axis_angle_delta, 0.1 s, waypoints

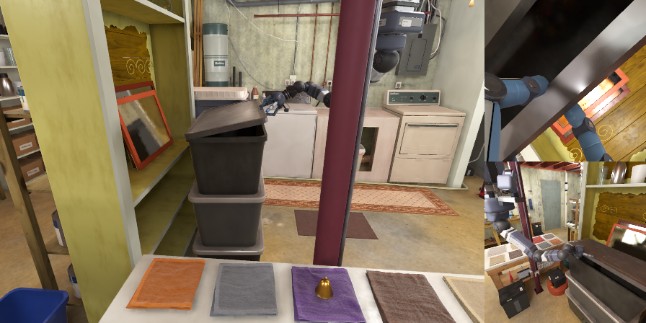R 523 340 404, 27 81 -52, 21 48 85, 22, tips 0 -33 146, 114 -1 130, 2 5 145, -101 7 140. Base. Camera -936 1083 677, 87 -36 -35, -39 -92 0

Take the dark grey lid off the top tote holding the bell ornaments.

position: -0.1 0.3 -0.1; rotation: 0.15 0.91 -0.38 3.6; gripper: 0.8; thumb: 0.0 4.6 -3.3; index: 0.1 0.0 -0.1; middle: -0.2 -4.7 -6.4; ring: -0.1 -0.9 0.0
base: 0.0 0.0 0.0
